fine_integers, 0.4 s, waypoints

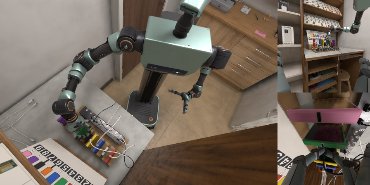R 525 -392 1021, 38 33 -86, -86 46 -21, 45, tips 0 -6 143, 12 104 128, -12 10 145. L 165 170 947, 56 -80 20, -81 -58 -5, 126, tips 0 96 132, 12 -103 128, -12 -103 128. Base. Camera 594 -164 1848, -44 4 -90, -15 98 12
52537,-39199,102147,-14092,22035,1013,4521,0,-553,14327,1152,10364,12824,-1151,992,14502,16519,16953,94712,14392,-7959,18069,12610,0,9612,13242,1152,-10331,12796,-1151,-10331,12796,0,0,0

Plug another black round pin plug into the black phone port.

52575,-39141,101386,-14126,21960,1059,3062,0,717,13619,1152,10361,12829,-1152,-649,13740,16492,16955,94714,14379,-7950,18076,12610,0,9604,13249,1152,-10338,12788,-1152,-10337,12788,-3,-9,-1
